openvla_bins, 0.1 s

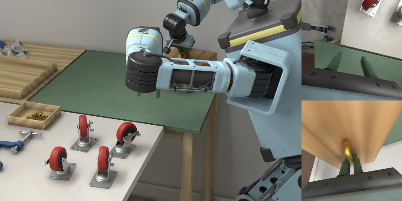R 149 -202 2189, 26 50 82, -88 -23 42, 11. L -8 -26 1772, -1 90 44, -96 -13 23, 58. Base. Camera 1748, 1 -90 -44

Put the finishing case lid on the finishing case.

128 128 128 128 128 128 0 128 128 128 128 128 128 133 128 128 128
